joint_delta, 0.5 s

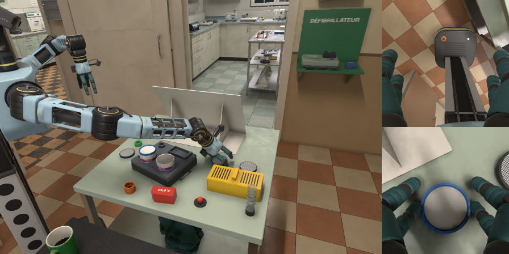R joints 73 51 -89 38 108 -41 64, 666 -515 26, 58 4 -81, 7 -100 0, 60, tips 18 -38 131, 19 38 131, -19 41 131, -19 -41 131. L joints 112 44 -86 126 -66 95 -6, 332 107 248, 0 0 -100, 0 -100 0, 112, tips 19 66 131, 19 -66 131, -19 -66 131, -19 66 131. Torso joints 707. Base. Camera 91 -1162 632, 49 73 -47, 82 -58 -5

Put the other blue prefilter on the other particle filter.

R624628432702457436568498t500500500i500499500m500496499r500504499 L501500501500501500501500 B500500500
